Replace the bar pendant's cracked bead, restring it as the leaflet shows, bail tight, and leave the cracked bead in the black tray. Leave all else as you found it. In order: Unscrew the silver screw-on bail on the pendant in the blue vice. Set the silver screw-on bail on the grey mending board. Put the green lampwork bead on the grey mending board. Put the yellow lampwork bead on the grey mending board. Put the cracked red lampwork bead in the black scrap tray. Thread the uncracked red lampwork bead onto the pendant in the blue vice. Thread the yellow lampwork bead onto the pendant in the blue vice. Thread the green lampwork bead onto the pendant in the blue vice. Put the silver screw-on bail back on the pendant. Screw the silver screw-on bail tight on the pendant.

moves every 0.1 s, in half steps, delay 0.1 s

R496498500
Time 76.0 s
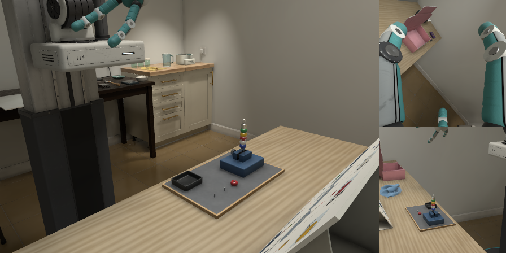C519 R456483384440529426423503564158t500410647i585472647m553573647r447573647l415472647e430398475

R502504504502502496500t500504500i496501500m498497500r502497500l504501500
R513510511505506487500t500507500i493502500m496494500r504494500l507502500
R526518519506508479500t500510500i491503500m494492500r506492500l509503500
R535526526509512471500t500510500i491503500m494492500r506492500l509503500
R541528528510514467500t500509500i490503500m494492500r506492500l510503500
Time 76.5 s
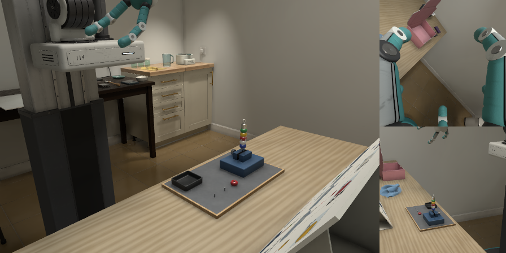C519 R460486387440538430427509567146t500419647i577475647m548565647r453565647l423475647e431398475

R541528528510514467500t500506500i490504500m494491500r506491500l510504500
R541530528510512467500t500505500i490504500m494491500r506491500l510504500
R541528528510514467500t500505500i490504500m494491500r506491500l510503500
R543528527510514467500t500506500i490503500m493491500r507491500l510503500
R543530525510514467500t500507500i489503500m493491500r507491500l511503500
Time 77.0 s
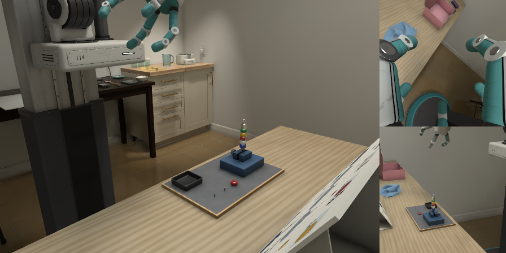C519 R473495395447562442441523578118t500430647i562480647m538552647r462552647l438480647e434399475

R541530526510514467500t500508500i489503500m493491500r507491500l511503500
R541528528510514467500t500509500i489503500m493491500r507491500l511504500
R541528528510514467500t500509500i489504500m493491500r507491500l511504500
R541528528512514466500t500509500i489504500m493491500r507491500l511504500
R541528528512514466500t500509500i489504500m493490500r507490500l511504500
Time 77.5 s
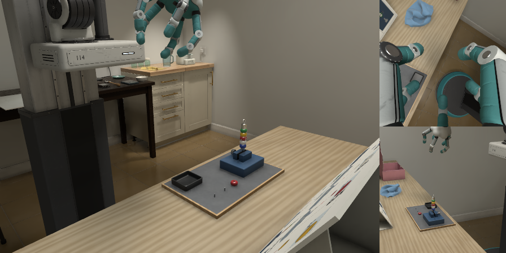C519 R486504403462580454461531587087t500443647i546485647m528539647r472539647l454485647e435399475

R539528528512514466500t500510500i494502500m497495500r503495500l506502500
R540530530512514466500t500510500i495501500m497496500r503496500l505502500
R542530530510514467500t500511500
R542530530510514467500t500506500
R542530530512514466500i498501499m499499499r501499499
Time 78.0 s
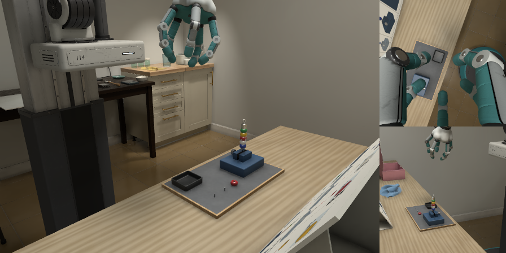C519 R499513411483593467482530594064t500458647i537488647m523531647r477531647l463488647e435399475

R541530528512514466500t500503500i499500500
R541530528510514467500
R541532528510514467500
R543532527510514465500
R543534525508516465500
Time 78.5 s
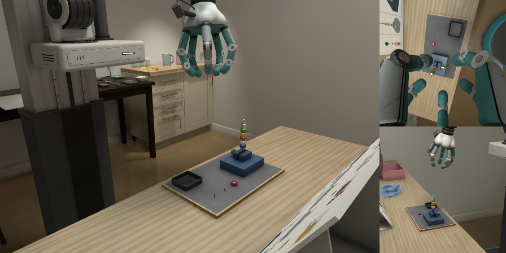C519 R512522419509597477504523597060t500462647i536488647m522531646r478531646l464489647e436400475

R543534523508516467500
R543538521506516467500
R544540517504516465500
R538538514503514470500
R529530509503512475500
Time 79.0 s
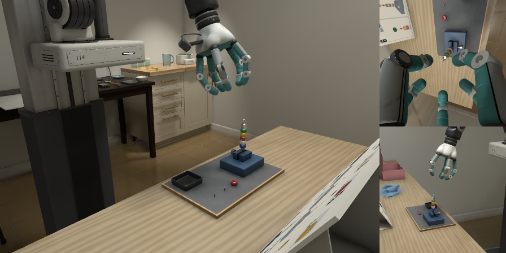C519 R526532425535591478525513596060t500462647i536488647m522531646r478531646l464489647e440402473

R517520506512532479500
R504506504528564479500
R498500502542586477500
R498498500545592475500
R498498498543592475500
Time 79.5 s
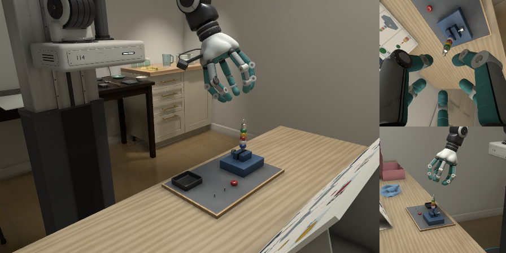C519 R529536426542588478570485570060t500462647i536488647m522531646r478531646l464489647e444404472

R498498500544592477500
R496498500546594477500
R496498500546594477500
R498498500544592477500
R498498500543592475500
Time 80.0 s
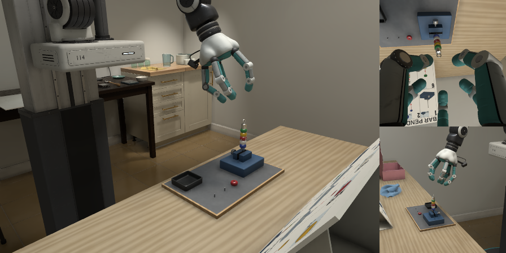C519 R529536426542588477587454481060t500462647i536488647m522531646r478531646l464489647e444404472

R498498500543594475500
R496498500546594477500
R496498500545594475500
R498498498543594475500
R498498500544592477500
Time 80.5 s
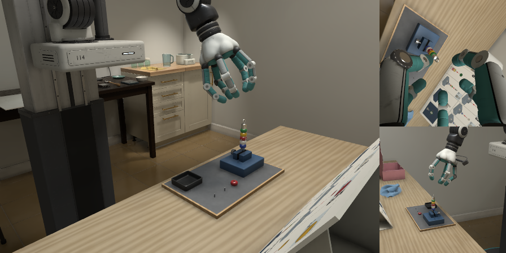C519 R529536426542588477524465410060t500462647i536488647m522531646r478531646l464489647e444404472

R498498500546592477500
R496498500543590475500
R496498498528562483500
R496498500511524493500
R498498500
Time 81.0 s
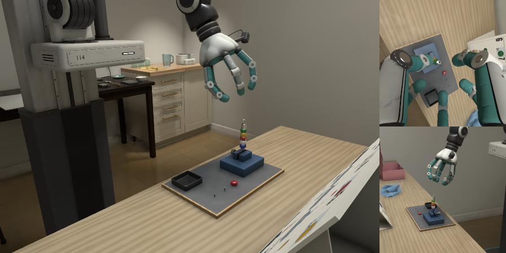C519 R530536426542588477454499411060t500462647i536488647m522531646r478531646l464489647e444404472

R498498500500500500500
hold
hold
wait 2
R496496498
R494496499
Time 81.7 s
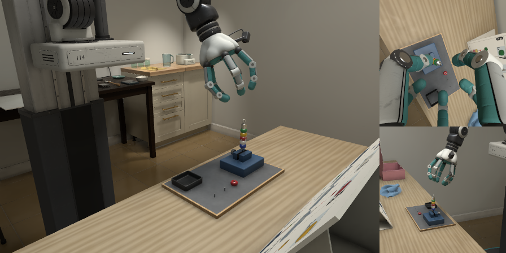C519 R530536426542588477453499412060t500462647i536488647m522531646r478531646l464489647e444404472

hold
hold
R502508496505504506500t500502500i498501500l502500500
R507520491511508511500t500506500i495502500m498497501r502497501l505501500
R511530487514512515500t500509500i492503500m496494501r504494501l508502500
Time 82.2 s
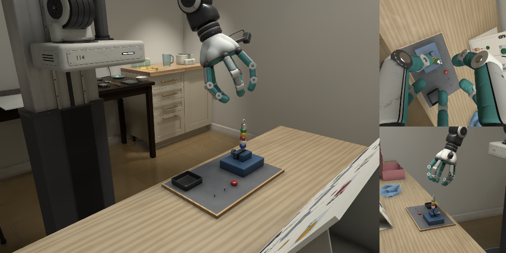C519 R530537425539590479452500413059t500463647i535488647m522531646r478531646l465489647e444405472

R513534487516516516500t500506499i494502499m494492500r506492500l506502499
R515536486518516518500t500506500i494502500m497495500r503495500l506502500
R515536486516516518500t500504500i495502500m497495500r503495500l505502500
R511536489514518521500t500504499i495502498m498496498r502496498l505502498
R507532493514518521500t500501500i499501500m499499500r501499500l502501500
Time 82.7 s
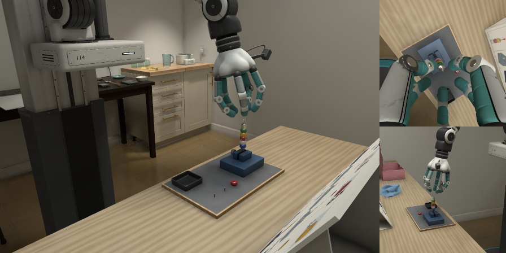C519 R534548422521597488439504421040t500473647i526491647m517523647r483523647l473491647e455414465

R506528495514518521500i499500500m499499500r501499500l501500500
R502524496514518519500
R500522496512514517500
R500518498508510513500
R498510500503506508500
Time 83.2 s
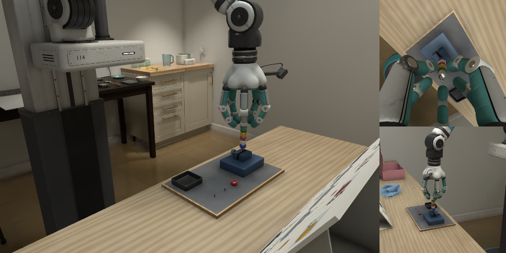C519 R535555421502600499427501431037t500474647i524492647m515521647r485521647l475492647e465425460

hold
hold
hold
Rt500502500i499501500m499499500r501499500l502501500
Rt500506500i496502500m497496500r503496500l505502500
R498498500502498500500i495502500
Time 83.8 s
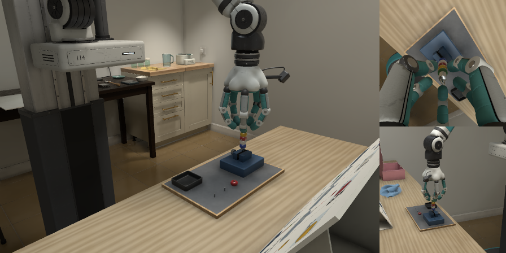C519 R534556421500600500426500433036t500474647i524492647m515521647r485521647l475492647e466427459

Rt500506500m497496500r503496500l505502500
R498498498500498500500t500506500i495501500m497496500r503496500l505501500
Rt500506500i495501500m497496500r503496500l505501500
R498498500500498500500t500506500i495502500m497496500r503496500l505502500
Rt500506500i495502500m497495500r503495500l505502500
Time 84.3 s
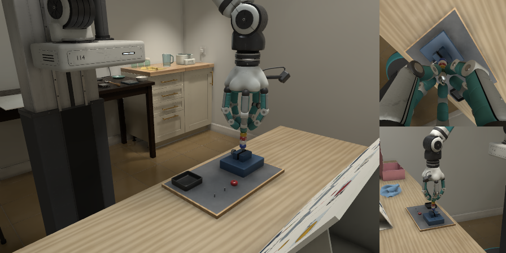C519 R535556421500600500427500432020t500483647i518494647m511515647r489515647l482494647e466428459

Rt500506500i495502500m497495500r503495500l505502500
R496498500500498500500t500501500i495502500m496495500r504495500l506502500
Ri494502499m496495499r504495499l506502499
Rt500504498i498501499m498498499r502498499l503501499
R496500498500498498500t500508497i493502496m496494496r504494496l507502496
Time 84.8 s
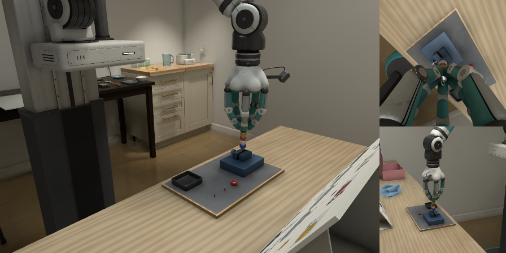C519 R535556421500600500428500431011t500487648i513496648m508510648r492510648l488496648e466428459

R498500498500490498500t500512495i489504493m493491493r507491493l511504493
R498498498500454500500t500513493i486504491m491489491r508489491l514505491
R496498498500416500500i487504492
R496498498500398500500m493488492l512505492
R496496498500394500500t500511494i487502493r509490493
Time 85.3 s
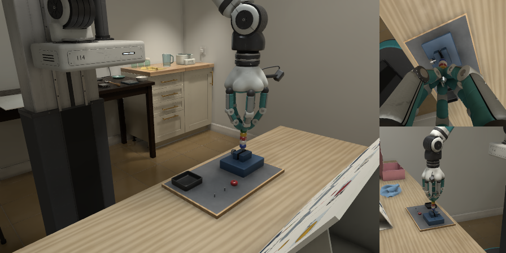C519 R535557421500600500455500411008t500489648i512497647m506510647r492509647l489495647e466428459

R496496498500392500500
R496496498500394500500
R498496498500394500500
R498496498500392500500i487502492m494488492r509491493l511507493
R498496498500392500500
